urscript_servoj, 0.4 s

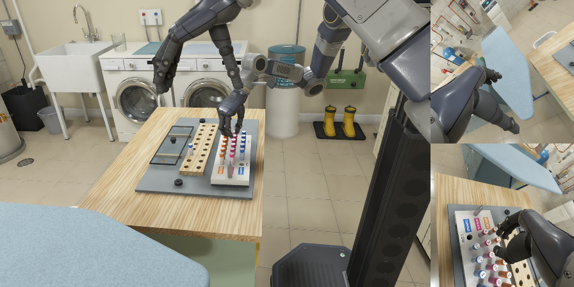R joints 58 27 -85 110 36 -74 -12, 414 -67 150, 0 0 -100, 66 75 0, 20, tips 15 29 124, 24 64 125, 6 65 125, -10 42 60, -22 40 55. L joints 81 90 -49 106 86 -96 23, 419 362 471, 0 0 -100, -100 0 0, 96, tips 15 12 123, 21 -106 124, 4 -106 125, -13 -107 122, -28 -104 102. Torso joints 684. Base. Camera 321 816 627, 15 -85 -50, -99 -15 -5
servoj([1.0137, 0.4747, -1.4792, 1.9228, 0.6341, -1.2925, -0.2015]) # right
rq_move(201) # right
set_thumb([0.015, 0.029, 0.124]) # right
set_index([0.024, 0.064, 0.125]) # right
set_middle([0.006, 0.065, 0.125]) # right
set_ring([-0.010, 0.042, 0.060]) # right
set_little([-0.022, 0.040, 0.055]) # right
servoj([1.4196, 1.5739, -0.8471, 1.8487, 1.5092, -1.6759, 0.3948]) # left
rq_move(0) # left
set_thumb([0.015, 0.012, 0.123]) # left
set_index([0.021, -0.106, 0.124]) # left
set_middle([0.004, -0.106, 0.125]) # left
set_ring([-0.013, -0.107, 0.122]) # left
set_little([-0.028, -0.104, 0.102]) # left
set_torso([0.684])
set_base([0.000, 0.000, 0.0000])

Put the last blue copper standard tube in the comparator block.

servoj([0.7426, 0.6815, -1.2369, 1.6318, 0.7711, -1.1867, -0.1745]) # right
set_middle([0.006, 0.064, 0.125]) # right
set_ring([-0.010, 0.040, 0.064]) # right
set_little([-0.022, 0.040, 0.058]) # right
servoj([1.4217, 1.5735, -0.8452, 1.8499, 1.5112, -1.6769, 0.3943]) # left
